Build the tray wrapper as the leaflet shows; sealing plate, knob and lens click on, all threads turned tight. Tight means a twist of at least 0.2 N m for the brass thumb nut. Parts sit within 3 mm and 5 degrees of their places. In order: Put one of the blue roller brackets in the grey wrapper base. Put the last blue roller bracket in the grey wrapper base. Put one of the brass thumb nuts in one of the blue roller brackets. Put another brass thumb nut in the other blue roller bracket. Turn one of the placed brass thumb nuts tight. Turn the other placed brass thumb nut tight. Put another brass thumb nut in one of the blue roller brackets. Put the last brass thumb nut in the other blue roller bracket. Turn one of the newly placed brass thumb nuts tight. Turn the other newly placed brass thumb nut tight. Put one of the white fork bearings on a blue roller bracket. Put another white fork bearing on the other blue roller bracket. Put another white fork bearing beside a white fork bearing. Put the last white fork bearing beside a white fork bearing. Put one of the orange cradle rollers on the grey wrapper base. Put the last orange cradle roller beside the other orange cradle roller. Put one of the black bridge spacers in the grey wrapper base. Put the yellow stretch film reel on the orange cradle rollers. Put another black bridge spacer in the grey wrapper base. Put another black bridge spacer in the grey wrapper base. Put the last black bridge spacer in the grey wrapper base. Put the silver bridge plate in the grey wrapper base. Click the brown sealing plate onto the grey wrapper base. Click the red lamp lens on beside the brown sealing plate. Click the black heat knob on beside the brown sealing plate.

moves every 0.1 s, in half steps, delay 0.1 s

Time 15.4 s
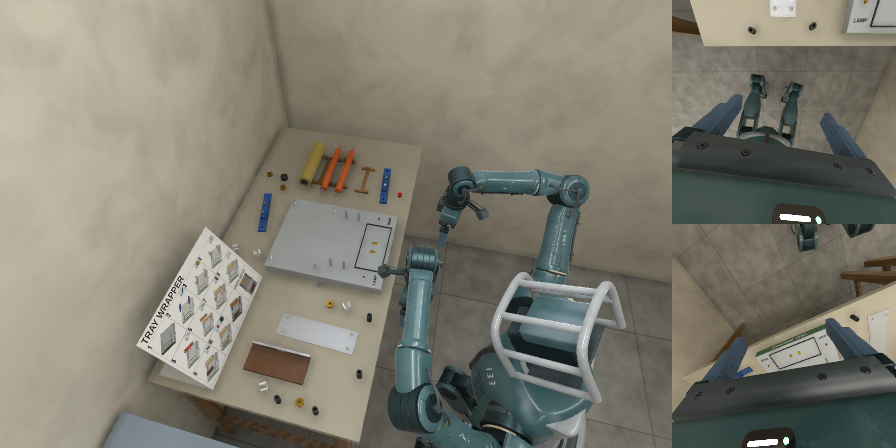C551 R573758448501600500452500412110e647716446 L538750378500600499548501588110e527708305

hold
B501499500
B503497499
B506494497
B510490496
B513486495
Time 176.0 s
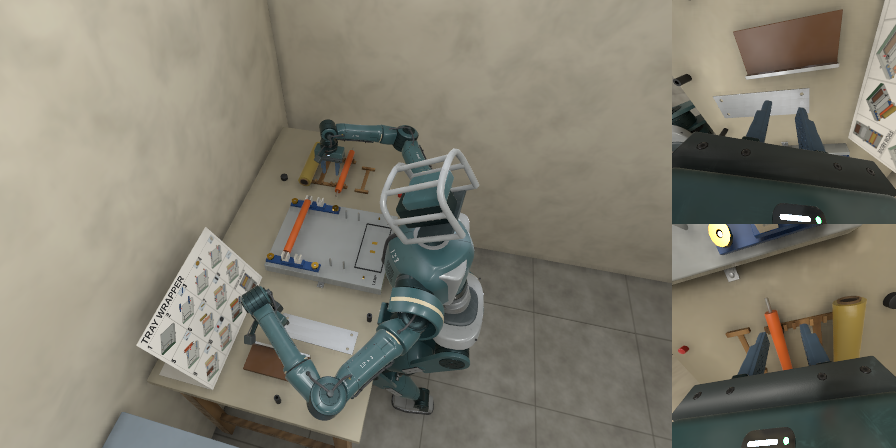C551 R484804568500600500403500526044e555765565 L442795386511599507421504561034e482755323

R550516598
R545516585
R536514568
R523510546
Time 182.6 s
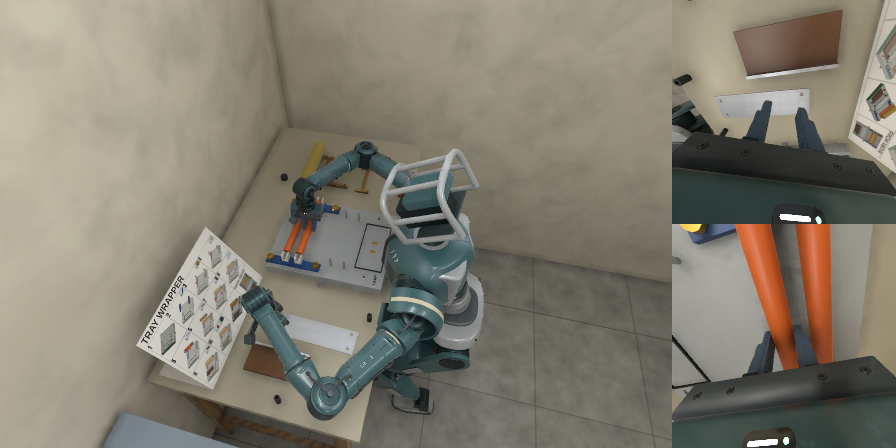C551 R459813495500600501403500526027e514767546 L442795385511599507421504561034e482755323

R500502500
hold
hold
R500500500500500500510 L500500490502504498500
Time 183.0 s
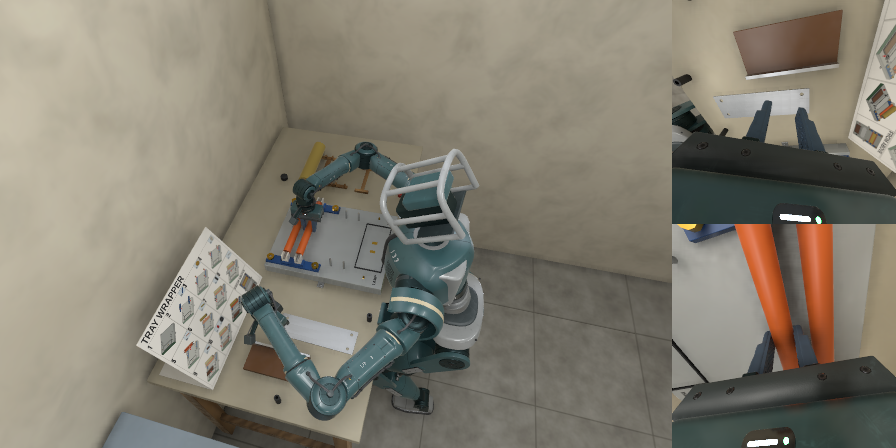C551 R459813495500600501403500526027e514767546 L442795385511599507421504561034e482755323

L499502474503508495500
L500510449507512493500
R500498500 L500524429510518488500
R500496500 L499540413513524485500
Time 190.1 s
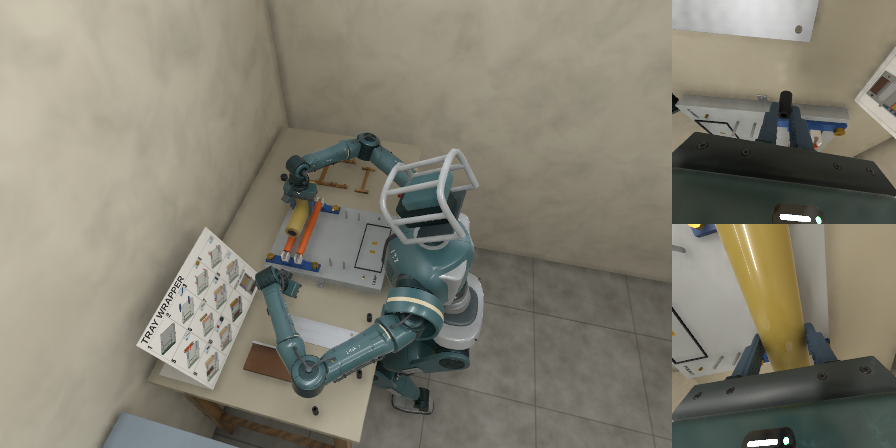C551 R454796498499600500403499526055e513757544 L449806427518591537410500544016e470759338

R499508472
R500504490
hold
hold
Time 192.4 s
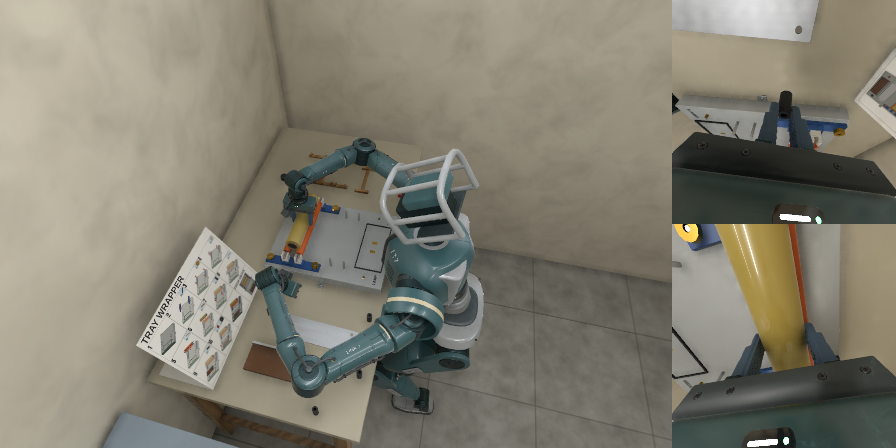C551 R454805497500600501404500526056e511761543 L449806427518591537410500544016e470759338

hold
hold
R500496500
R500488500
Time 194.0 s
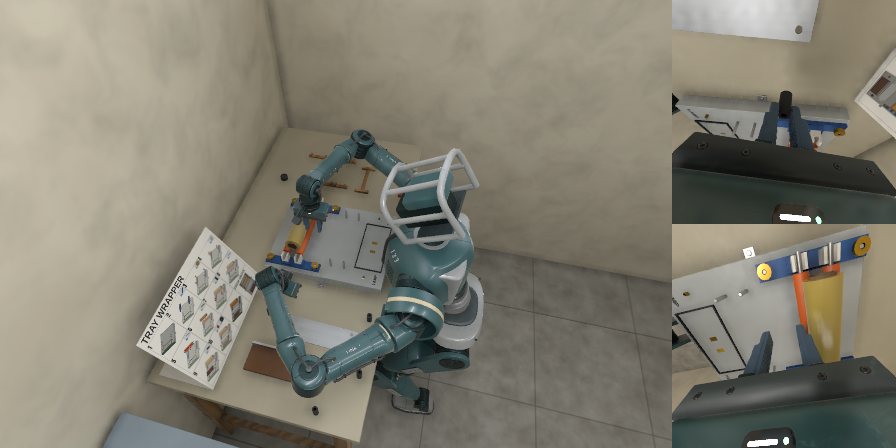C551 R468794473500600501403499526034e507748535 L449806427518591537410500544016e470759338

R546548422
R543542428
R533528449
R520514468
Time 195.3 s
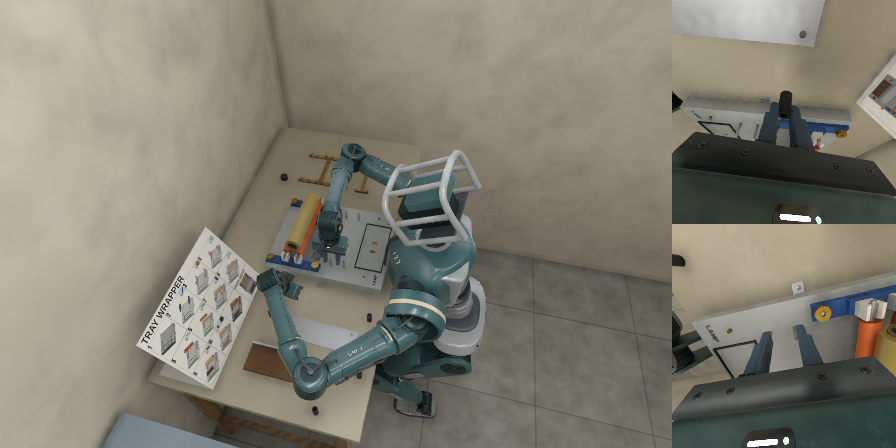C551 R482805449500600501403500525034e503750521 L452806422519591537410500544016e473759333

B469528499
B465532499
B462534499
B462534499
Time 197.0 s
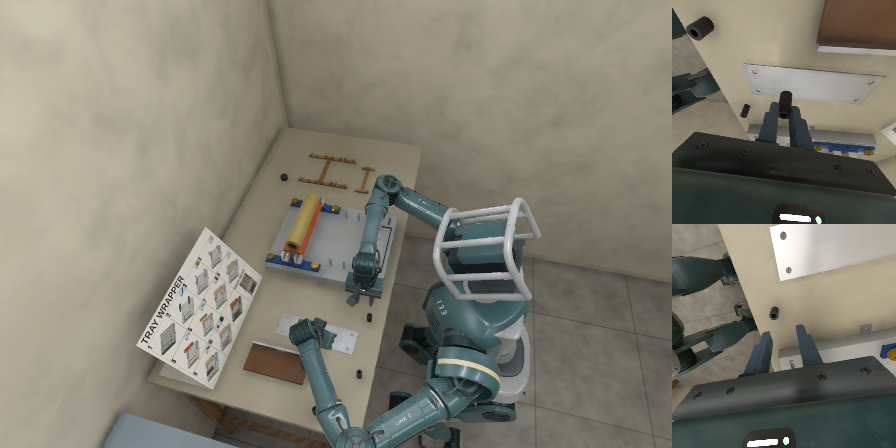C551 R507805412500600500403500526034e528750484 L477806385519591537411500545016e497759296

R509510496
R513524493
R515538493
R513542493
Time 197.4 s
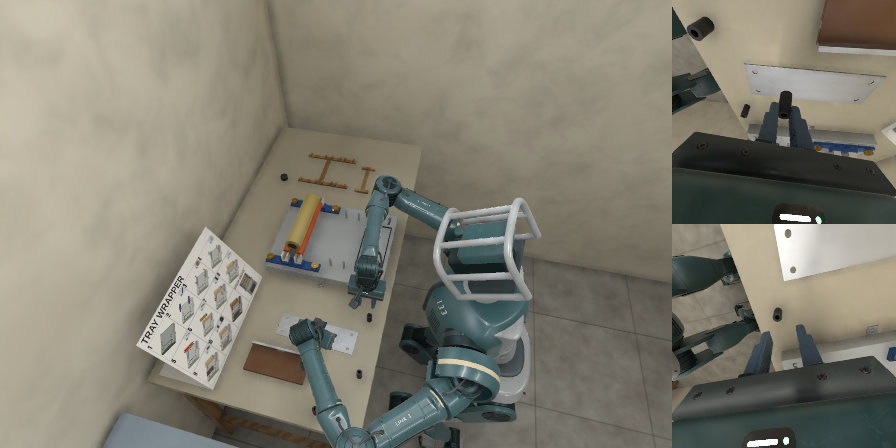C551 R510809411500600500403500526034e528752484 L477806385519591537411500545016e497759296

R511538494
R507526495
R506516497
hold
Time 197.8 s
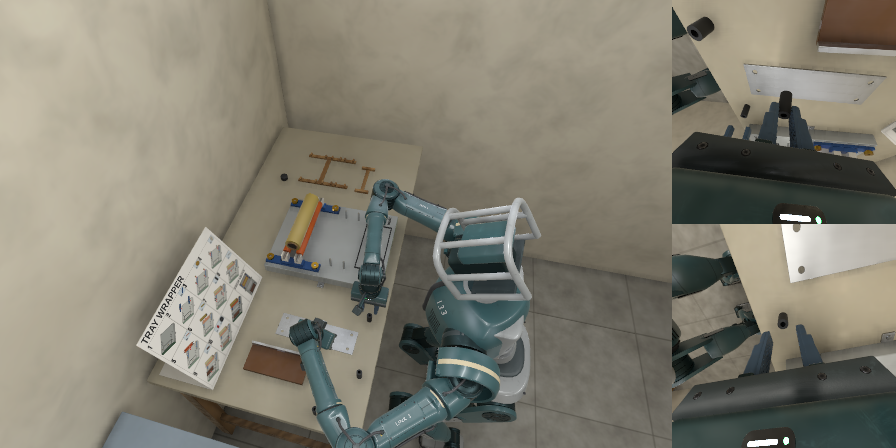C551 R512816410500600500403500526034e527755483 L477806385519591537411500545016e497759296

R500502500
hold
hold
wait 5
R500520502
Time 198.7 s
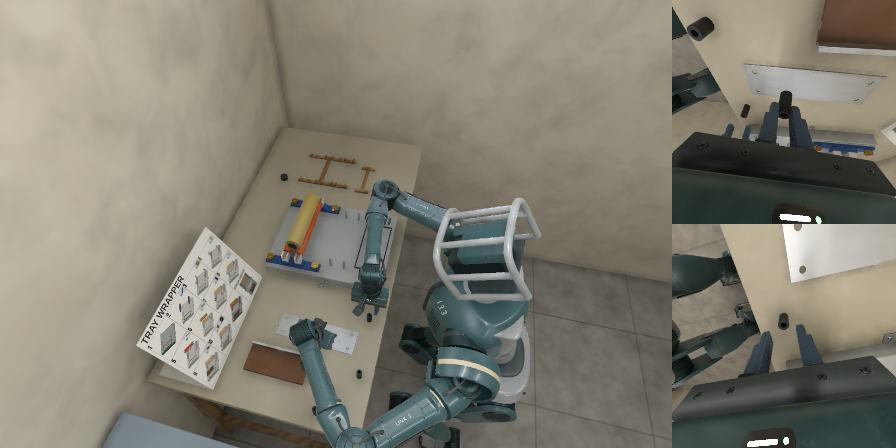C551 R512816410500600500403500526034e527755483 L477806385519591537411500545016e497759296

R500542502500502498500
R500552500
R500546500500500500475
R500532500
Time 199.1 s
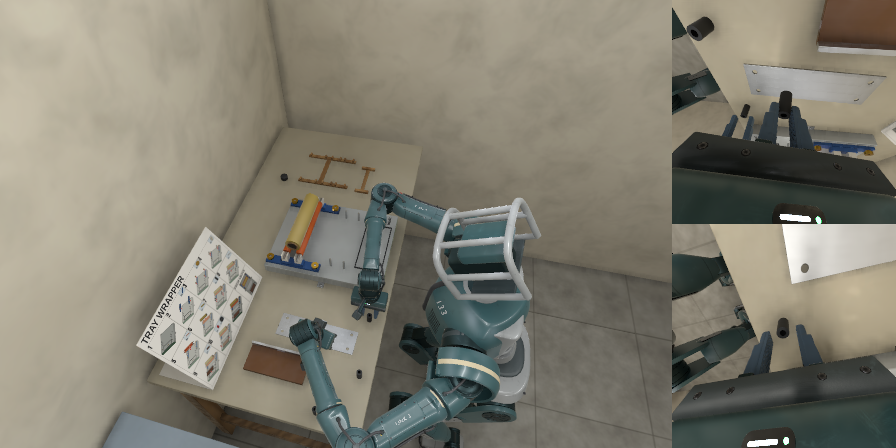C551 R512825410501600500404500527032e526761483 L477806385519591537411500545016e497759296

R500518500
R500508500
hold
hold
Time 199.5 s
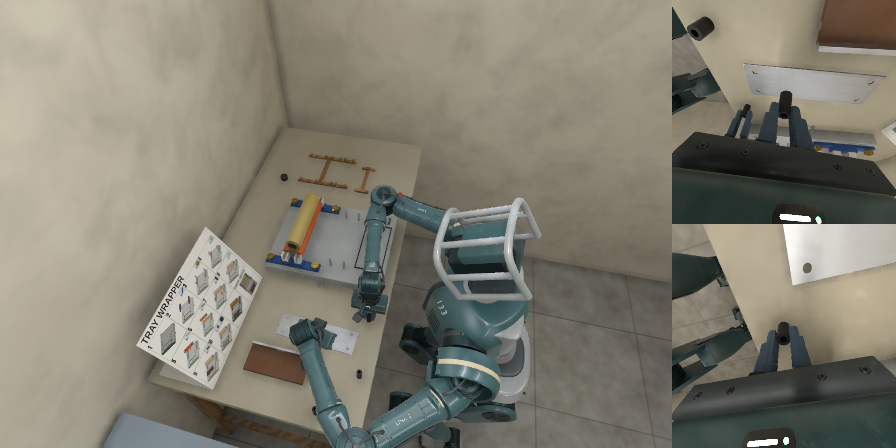C551 R512827410500600500404500526016e526762483 L477806385519591537411500545016e497759296

hold
R500498500
R500490502 L500500502
R500472508 L502498510
R500454518 L504496522500498500500
R497446547 L508492541500496500500
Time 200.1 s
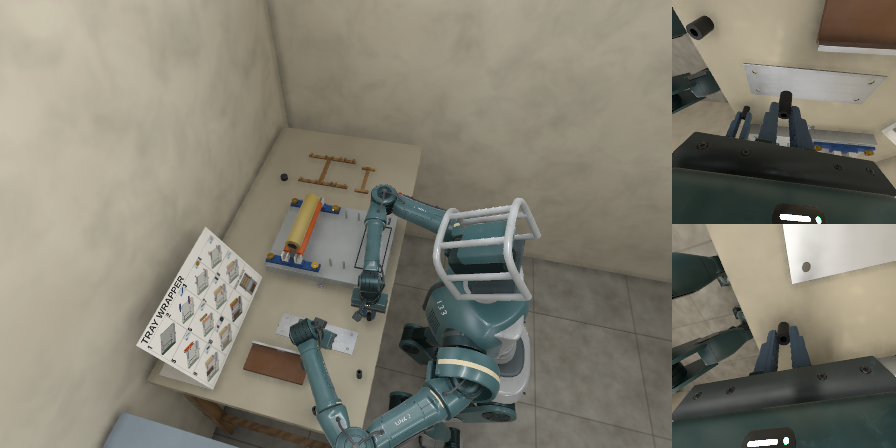C551 R512822412500600500404500526016e527759485 L477806387519591537410500544016e496759298

R497446576 L514490562500494500500
R496452595 L518486582502494500500
R495458601e566480568 L520482594502492500500
R494462603e572484567 L522482600502492500500
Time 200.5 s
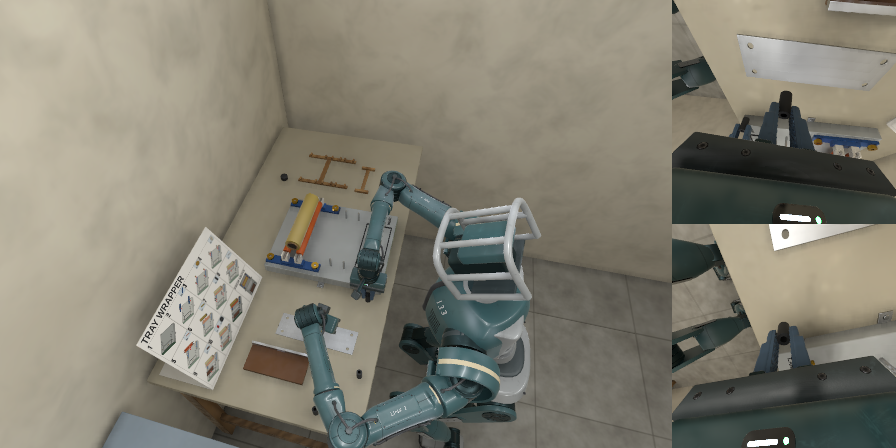C551 R511812428500600500404500527016e540755500 L480803401518591538409501541016e491756310

R494468605e575492563 L524482601502492502500
R493472607 L524484601502492502500
R493474607502500502500 L522484600502492500500
R493476607 L522486600502492500500e497480590
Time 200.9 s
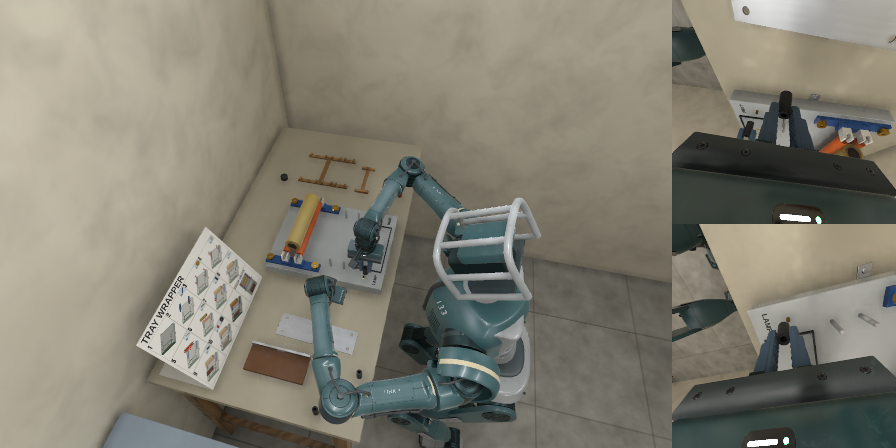C551 R509804453500600500404500527016e556754512 L485799425515591539406500535016e488753329

R495478607 L522490600502492500500
R495482609 L524494599502492500500
R493484609 L521500596502492500500
R493488609 L518504582502494500500
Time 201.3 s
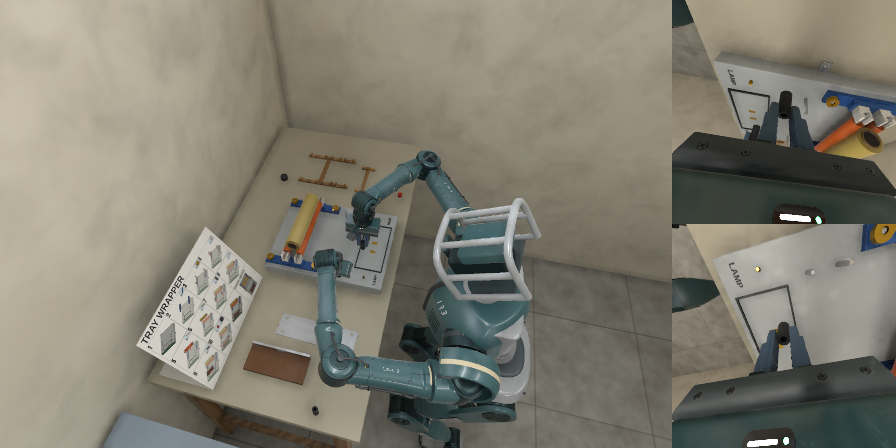C551 R508801474500600500404500527016e569756519 L490798444513590541405500530016e489751349

R493490609500500500500e545502513 L515506564502494500500
R493494609 L508504541
R495498607 L504504522
R496504593 L502502508
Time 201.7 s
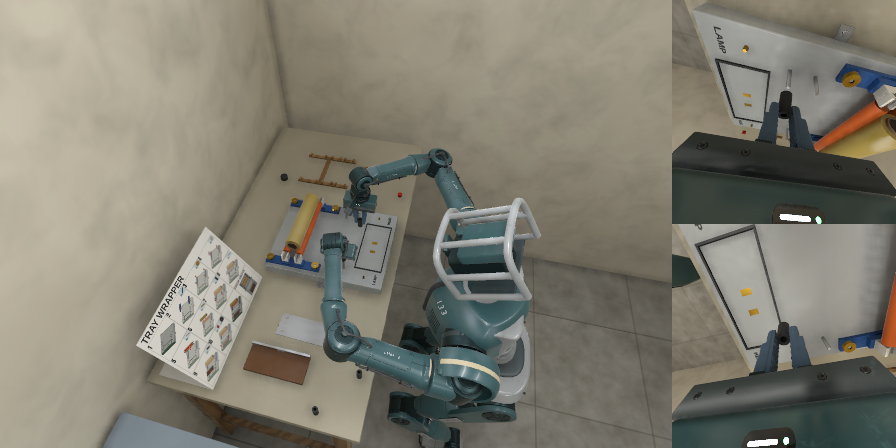C551 R507799497501600499404501527016e578757521 L492799456512590542404500526016e491751358

R494506575
R496504550 L500500500
R499504527
R500502510 L500500500
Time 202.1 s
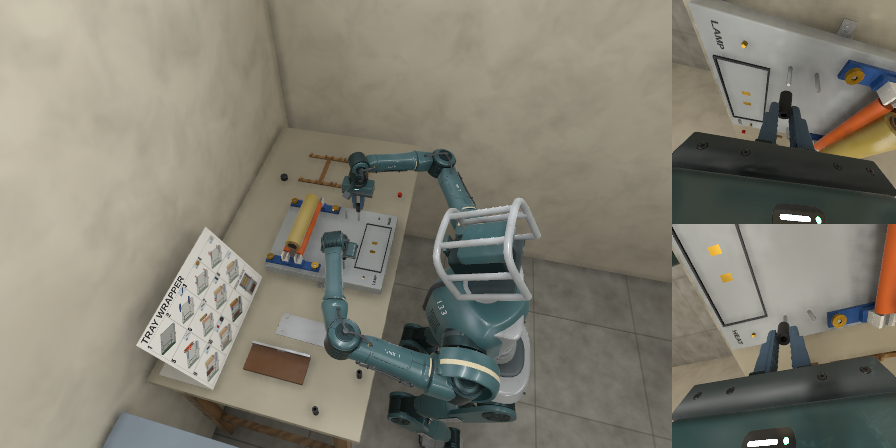C551 R506800512501600500404501526016e579758521 L492799456512590542404500527016e491751358

hold
hold
R500500500
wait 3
R500510500 L498510498
R502520500 L498520498
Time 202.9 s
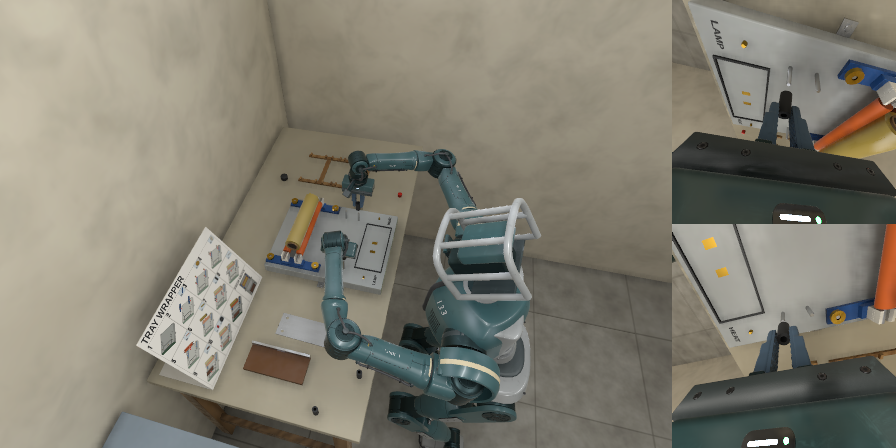C551 R506801512500600500404501527016e579759522 L492800456512590542404500527016e491752358

R502524500 L498524500
R502520500 L498518500
R502518500 L500516500
R500518498 L500518500
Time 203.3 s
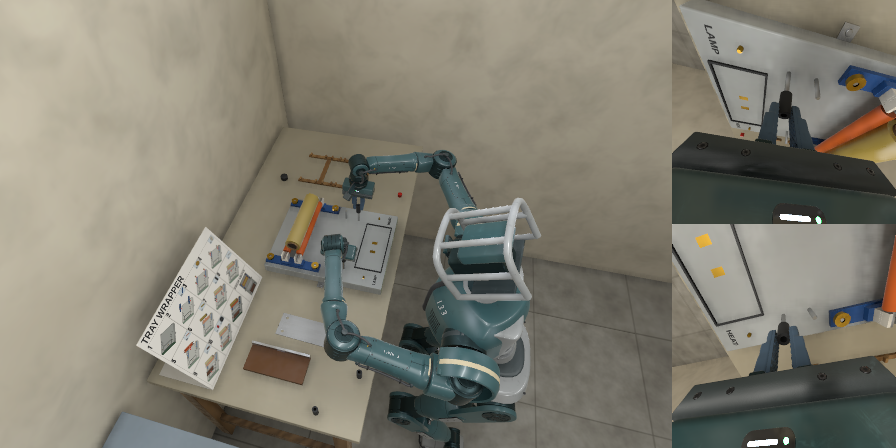C551 R507805512501600500404501527016e580760522 L492804456512590542404500527016e491754358

R500520500 L500522500
R500526500 L500526498
R500528500 L500528498
R500528500 L500528500
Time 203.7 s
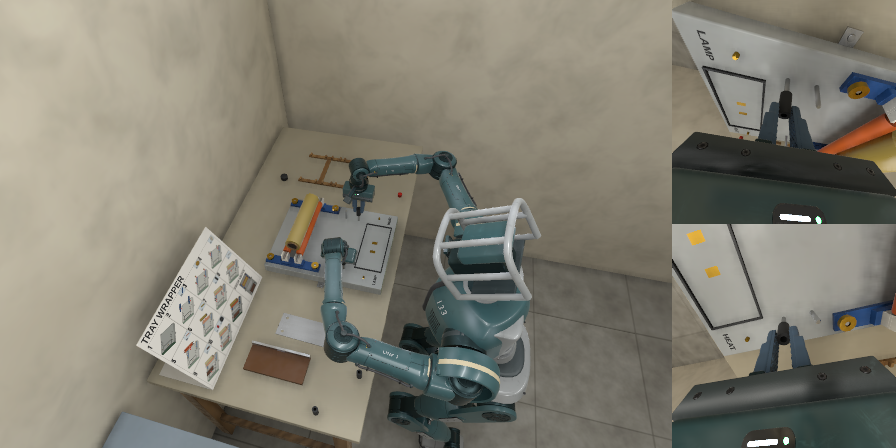C551 R507810512501600500404501526016e581762522 L492809456512590542404500527016e490756358

R500528500 L500530500498500500500
R500528500 L500528500
R500522500 L500522500
R500514500 L500514500
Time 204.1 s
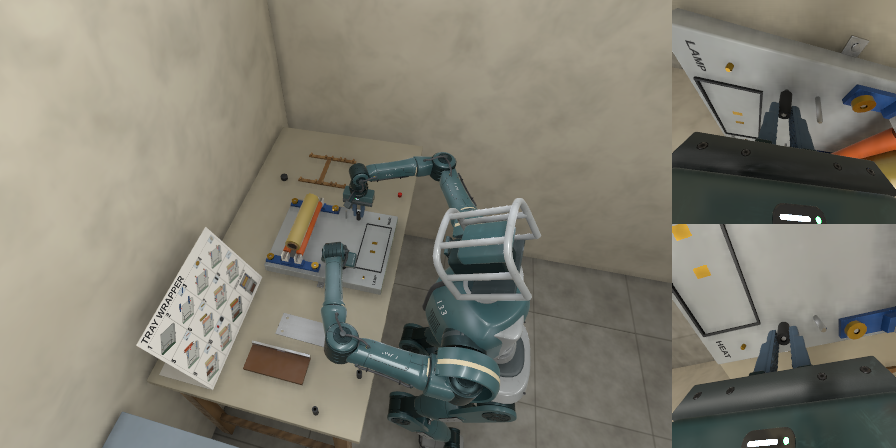C551 R507816512501600500404501526016e581763522 L492815456512590541404500527016e490759359

hold
hold
hold
R500500500500500500511 L500502500500500500511
L500500500
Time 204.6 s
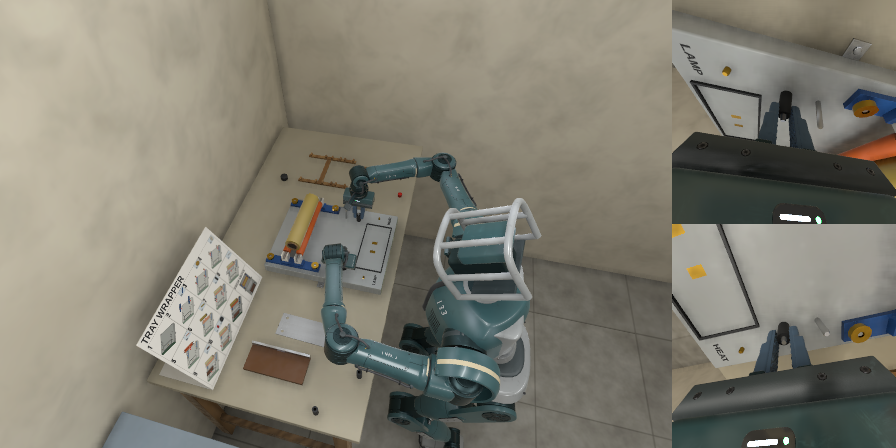C551 R507817512501600500404501526016e581763522 L492815456512590542404500527016e490760358

hold
R500498500 L500496500
R500494500 L500494500
R500488500 L500488500500500500507
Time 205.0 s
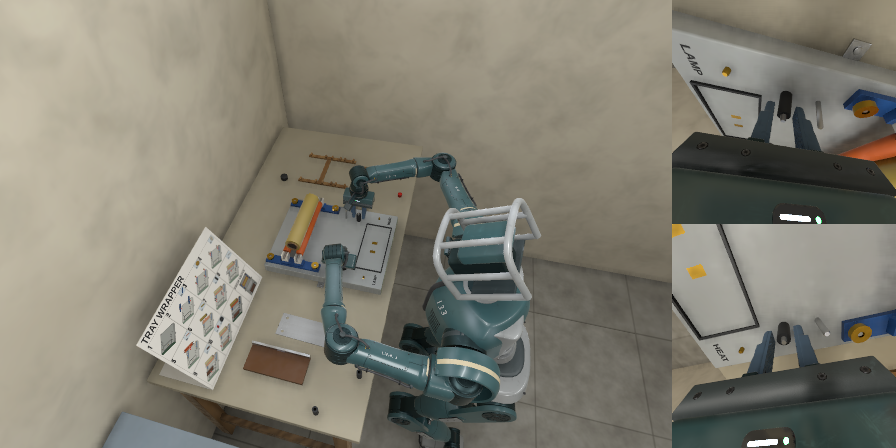C551 R507817512501600500404501526027e581763522 L492815456512590542404500527027e490759358

R500468500 L500470500
R499450496498500500507e498480498 L499452496
R500444478 L495448476500502500500
R499448455496500501500 L491456455500506500500
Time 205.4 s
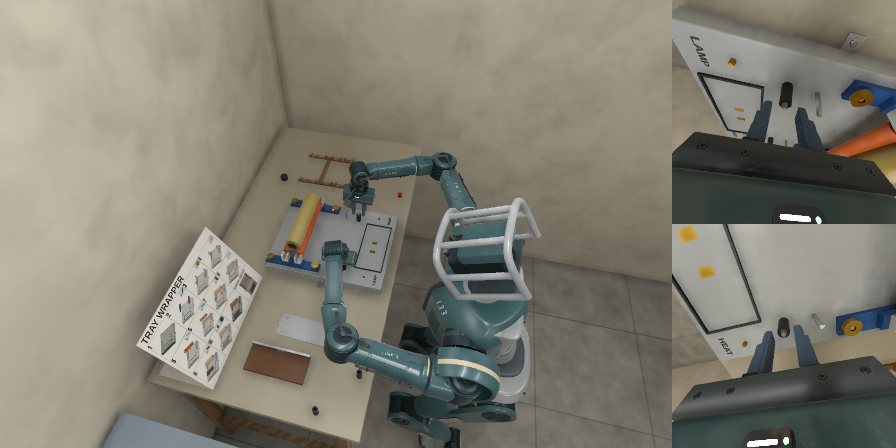C551 R507809511500600499404500527034e581760522 L492808456512590542404500527034e490755356

R498460425492500502500 L485470425498508500500
R497472401491500504500 L481480404498508500500
R496486389490500502500 L479490392500510500500e490494398
R496494385490500502500 L478498390500510500500
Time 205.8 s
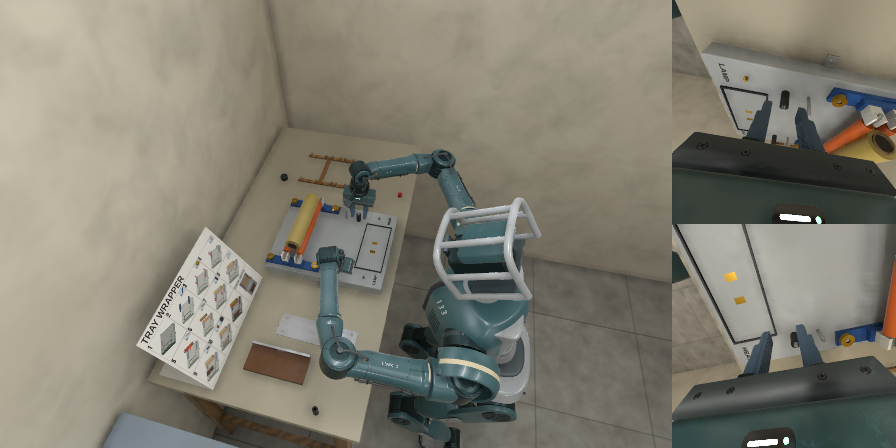C551 R506801494498600494404500527034e576758521 L489802438513590541405500532034e487753338

R496498385490500502500e461492489 L478504390498510500500
R496502387490500502500e459490488 L480508390498510500500
R496504385488500502500e454492485 L480510390500512500500
R496508385488500502500e449492479 L478512390500512498500
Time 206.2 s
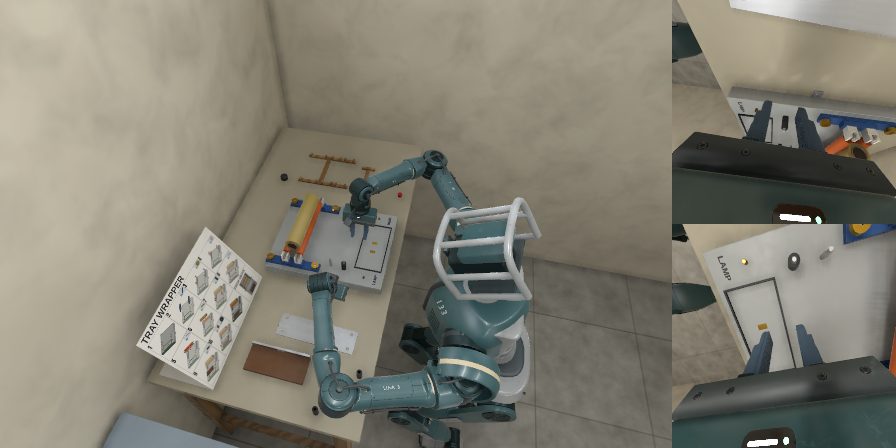C551 R505801466496599486404500527034e567757518 L484803412516590540408499540034e489755316

R498508384490500502500 L478512390498510498500
R496508387491500504500 L478512390498510500500
R496510387491500504500 L480514390498510500500
R496512385490500502500 L481516392500510498500
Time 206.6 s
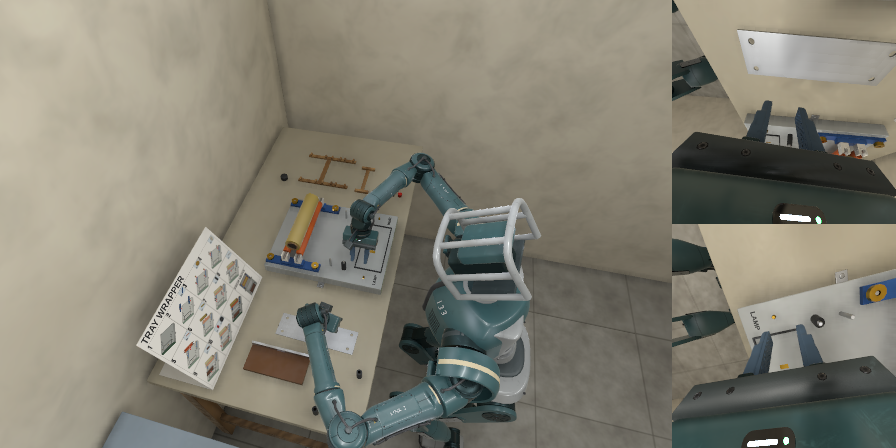C551 R504803445494598481404500527034e554756512 L480805391519590538411499546034e496759298

R496512385488500502500 L479516392500510500500e543510430
R496512387488500502500 L479518392498510500500
R498514386490500502500 L481518392498510500500
R496514387490500502500e437500437 L479518392500510498500
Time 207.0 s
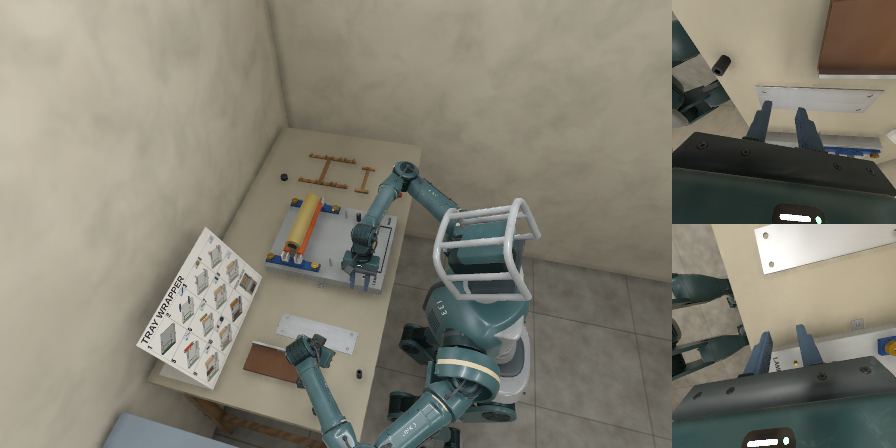C551 R503806417493596473404500527034e539756500 L475809365523590536416500554034e506762284

R496516387491500504500 L478520390500510500500
R495516389491500504500 L481520394500510500500
R496516389488500502500 L484518407500508500500
R496516387488500502500 L485514425500506500500
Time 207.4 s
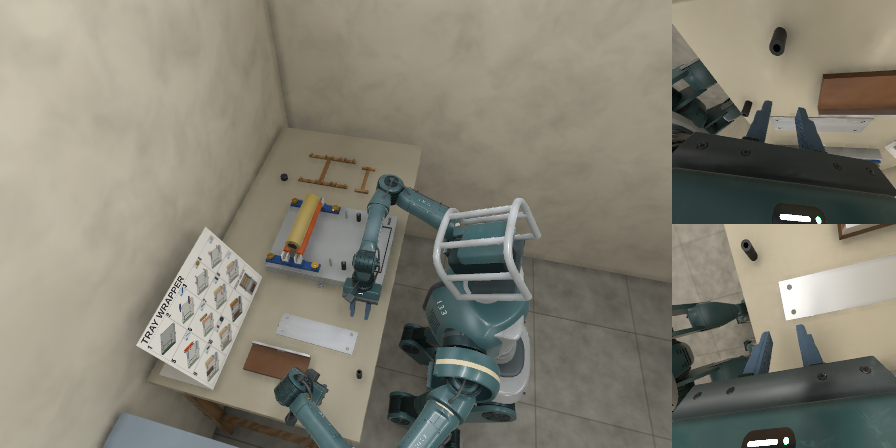C551 R503810393491594466404500527034e527758484 L471813343525590536419500559034e515765275

R496516387491500504500 L490510451498504500500
R495516391491500504500 L495506473498504500500
R496516405490500502500 L498502488
R495514423492500502500
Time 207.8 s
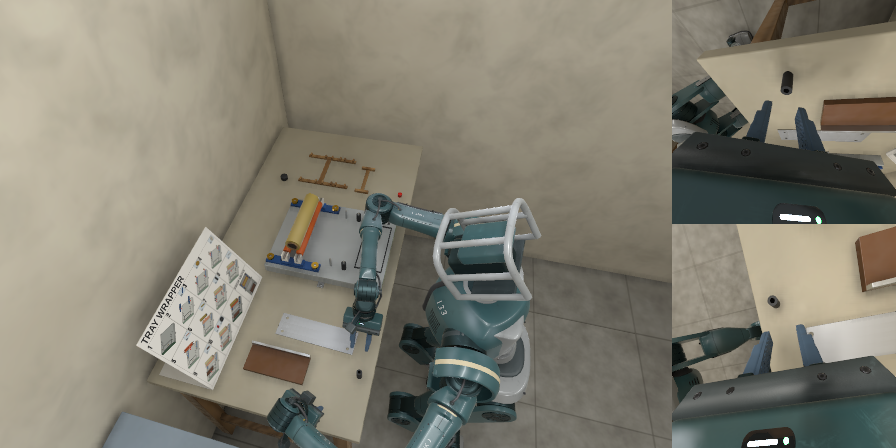C551 R502813372489591461404500527034e519761466 L470815336526590534421500561034e517765273

R496510448
R499504472496500503500
R498500488
R500500498
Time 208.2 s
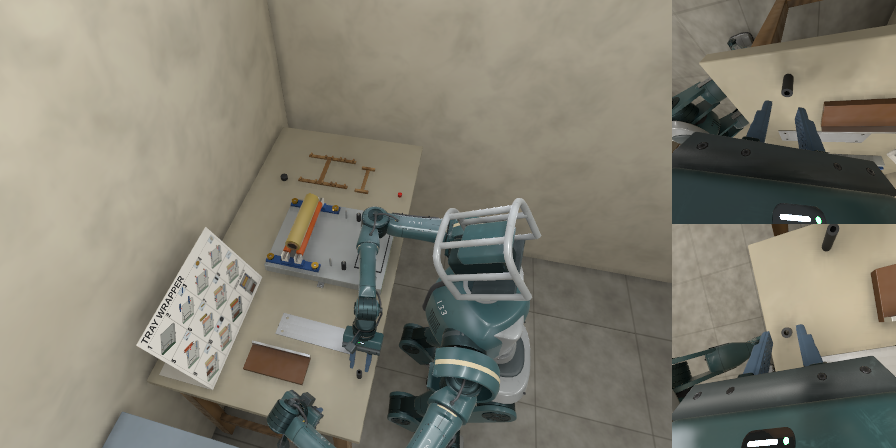C551 R502815362488590458404500527034e517762460 L470815336526590534421500561034e517765273

hold
hold
hold
R498522500504500499500 L500522502500500498500
R498544498506502499500 L501542504
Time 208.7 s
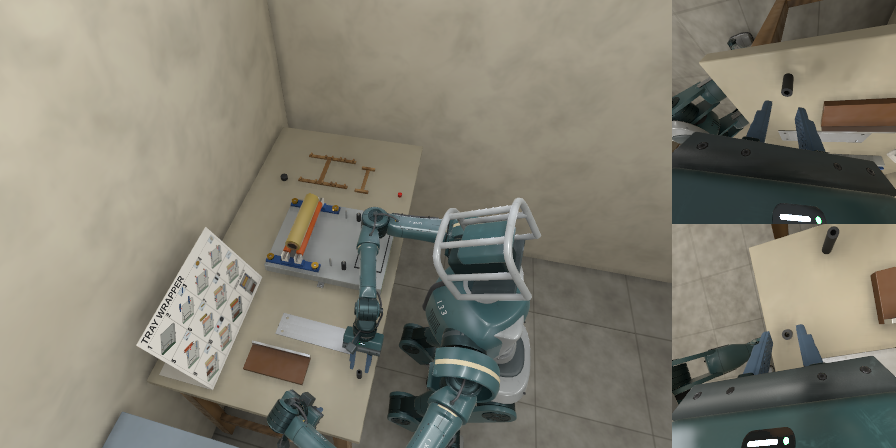C551 R501816362488590458404499527034e517763459 L470816336527590534421500561034e516766274

R498552498 L498550502e494506503
R498546500502500500475 L500544502502500500475e496504503
R498534502 L500530502
R500520500 L500518500
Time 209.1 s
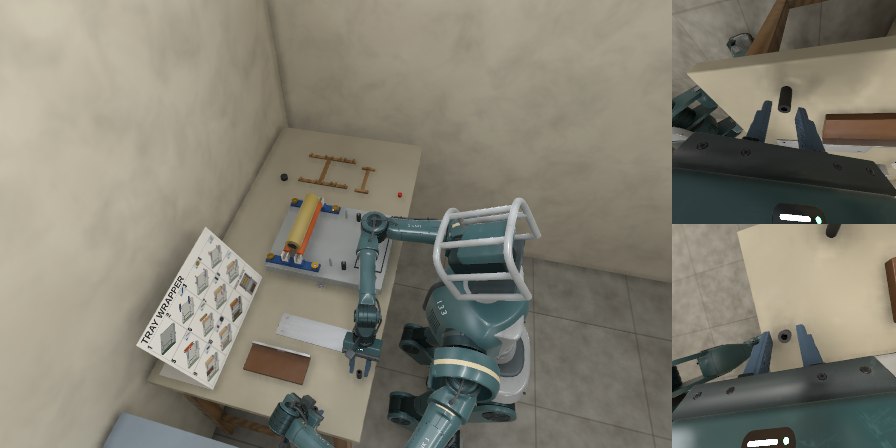C551 R501826362488591460404499527026e517767458 L470825336527590535421500561024e516767274

L500508500
R500502500
hold
R500500500
R500496500 L500498500
R498486502 L500488500
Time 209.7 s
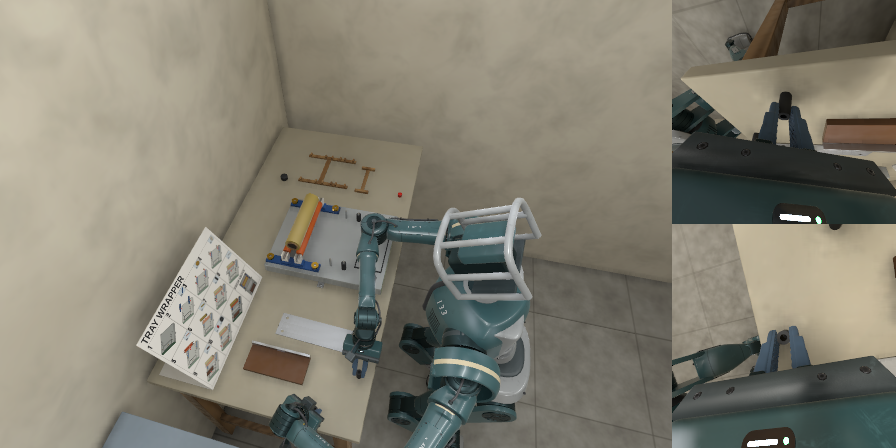C551 R501827362488591460404499527016e517767458 L470826336527590535421500561016e516767274

R499468506 L501470506
R500452518500502500500e504466522 L502454518500498500500
R499444547500506500500 L505446546498494500500
R495444576500508500500 L506446572498492500500
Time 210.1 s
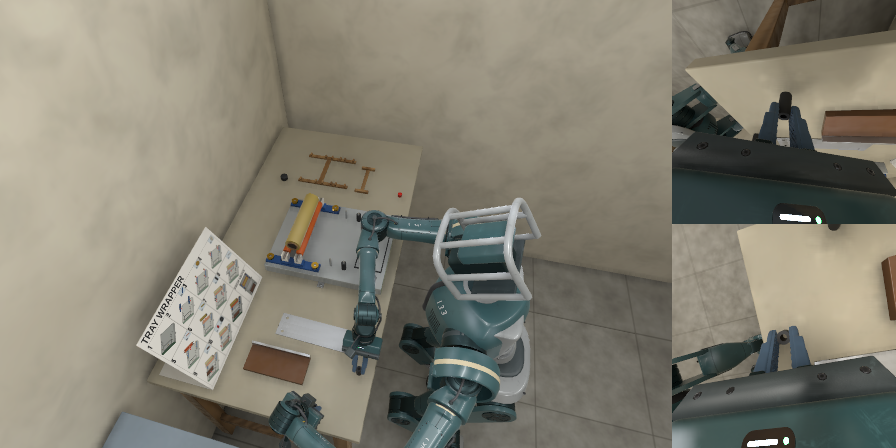C551 R501817367487591461404499529016e518761463 L470817341526590535420500560016e515764275

R495452597500508500500 L508454592500492500500
R496458603500506500500 L507458600502490500500
R495466607500506500500 L510464604500490500500
R495470609502508500500 L508466604500490500500
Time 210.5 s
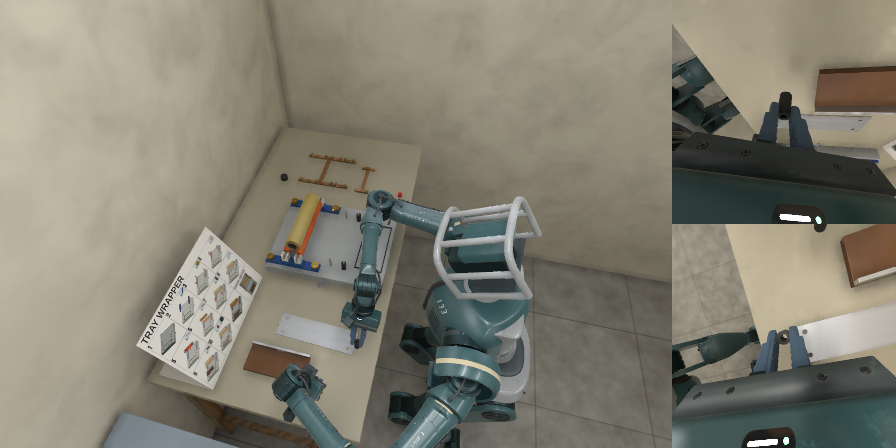C551 R500808388485591461406499534016e526758483 L472808361524590536416501554016e506762283

R495474609502508500500 L509472606500490500500
R495476607500508500500 L509476606500490500500e457480563
R493480609500508500500e572498578 L509476608502490500500e460476567
R493482611500508500500 L509478608502490500500
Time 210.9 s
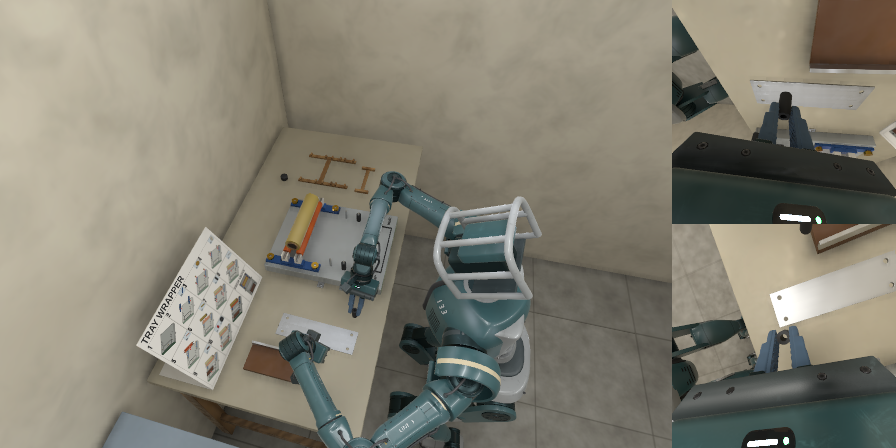C551 R499803409483591462408499539016e540757501 L473803381522590537413501549016e497758297

R495482611502508500500 L509480608500490502500
R495484611502508500500 L509484608500492502500
R493488611500508500500 L509486608502492500500
R493490611500508500500 L511488608502490500500
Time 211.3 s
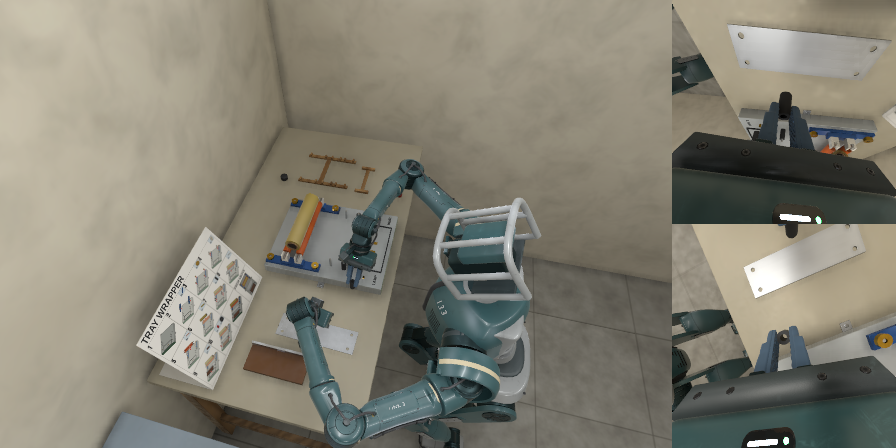C551 R497799436480591463411499545016e556759513 L476799407519590539409501542016e490755315

R493490611500508500500 L511490608500490502500e486480594
R493490611500508500500 L509492610500490502500e493480597
R495492611500508500500 L509494608502490500500
R496494613500508500500e554500516 L509498608502490500500
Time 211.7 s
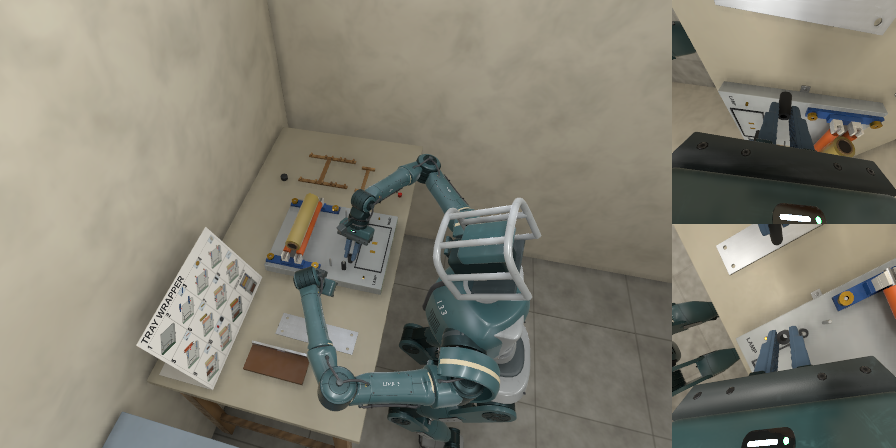C551 R496797460478591463414500550016e571761520 L478797431516590540406501535016e488752336

R494496613500508500500 L509500608502490500500
R493498611500508500500 L511504606500490500500
R493502611500508500500 L508506590500492500500
R493502611500508500500 L506508572502494502500
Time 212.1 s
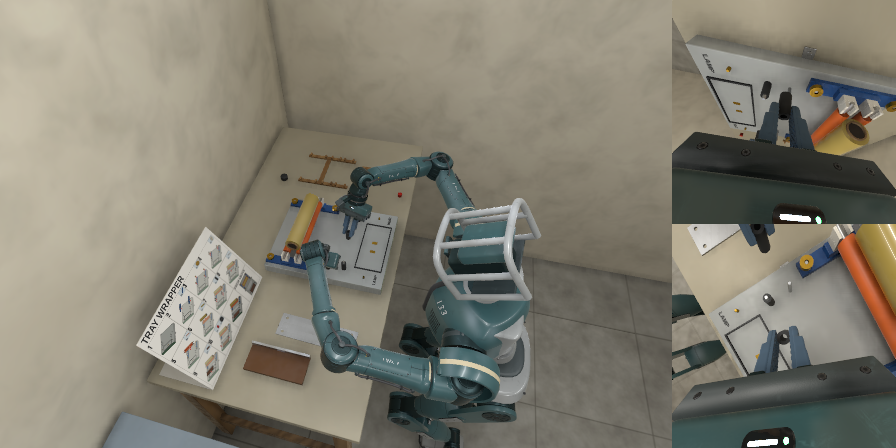C551 R495797484476590464417500555016e579762522 L480798453513590541404501529016e491752358

R493504611500508500500 L503508546502496502500
R495508607500508500500 L501506526
R496510595500508500500 L500502510500498500500
R497510576502506500500
